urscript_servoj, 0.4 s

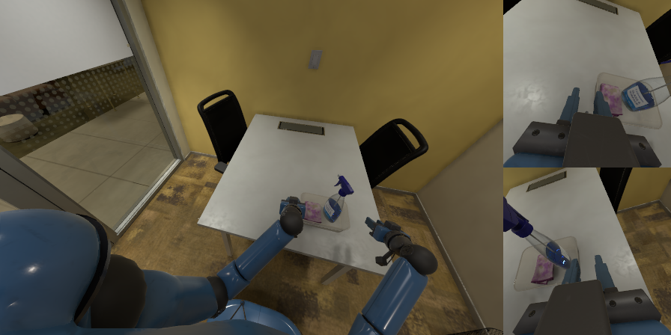R joints 30 1 117 28 -72 -24, 553 -373 170, 80 5 -60, 0 -100 -9, 30. L joints -39 10 106 -29 -71 39, 569 -46 170, 80 -5 -60, 0 -100 9, 30. Torso joints 622. Camera 109 21 813, 68 19 -71, 26 -96 0
servoj([0.5207, 0.0135, 2.0486, 0.4809, -1.2602, -0.4254]) # right
rq_move(173) # right
servoj([-0.6784, 0.1679, 1.8573, -0.5106, -1.2392, 0.6881]) # left
rq_move(174) # left
set_torso([0.622])

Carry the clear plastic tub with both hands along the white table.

halt
